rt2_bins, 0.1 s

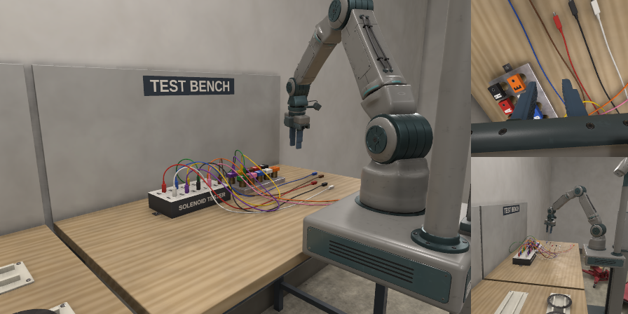R 520 -257 175, 9 -10 -99, -92 37 -13, 34. Base. Camera -201 786 377, 70 -69 -20, -70 -71 -1

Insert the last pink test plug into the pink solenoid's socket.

0 112 119 125 115 133 131 177 128 128 128
